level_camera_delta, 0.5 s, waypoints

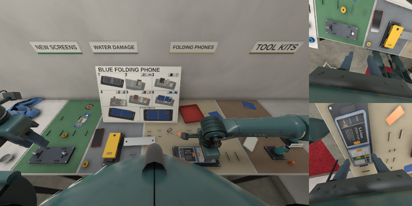R 225 489 167, 22 98 0, 0 0 100, 66. L -385 330 137, 1 100 0, 100 -1 1, 43. Base. Head 0 46. Camera 1360, 0 72 69, 100 0 0

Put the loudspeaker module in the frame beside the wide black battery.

R474480521500487504460 E501500
